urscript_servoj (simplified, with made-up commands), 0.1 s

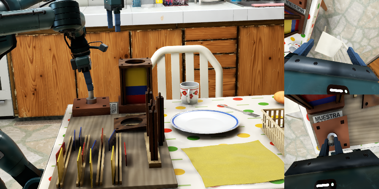R joints 95 -3 -107 93 -96 73 95, 392 96 102, 18 1 -98, 5 -100 0, 17. L joints 111 60 -99 86 -80 100 -138, 486 371 279, 1 0 -100, -26 97 0, 110. Torso joints 345. Base. Camera 515 -1469 532, 4 96 -29, 100 -5 -3
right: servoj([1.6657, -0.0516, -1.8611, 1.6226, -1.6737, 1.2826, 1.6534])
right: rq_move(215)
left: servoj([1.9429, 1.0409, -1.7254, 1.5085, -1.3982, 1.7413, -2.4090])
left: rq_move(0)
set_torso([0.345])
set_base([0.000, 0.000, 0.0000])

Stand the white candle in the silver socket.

right: servoj([1.6661, -0.0486, -1.8619, 1.6272, -1.6748, 1.2820, 1.6552])
right: rq_move(182)
left: servoj([1.9416, 1.0410, -1.7259, 1.5088, -1.3988, 1.7401, -2.4090])
set_base([0.000, 0.000, -0.0001])
